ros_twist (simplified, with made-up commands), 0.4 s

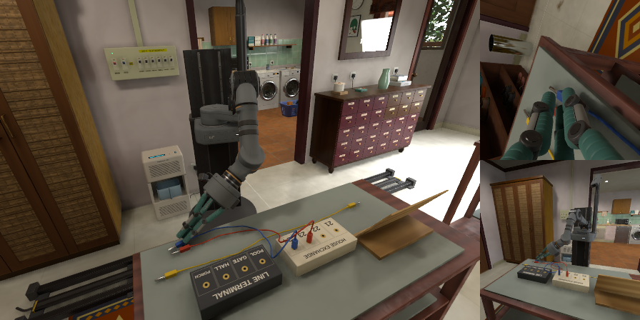R 653 -146 39, 31 -74 -60, -91 -4 -41, 11. Base. Camera 1175 -50 521, -89 13 -44, 17 98 -4

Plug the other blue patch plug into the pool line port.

twist: {linear: {x: 0.002, y: 0.005, z: 0.018}, angular: {x: 0.00, y: 0.00, z: 0.00}}
gripper: {position: 0.000}
cmd_vel: {linear: {x: 0.000, y: -0.001}, angular: {z: -0.001}}
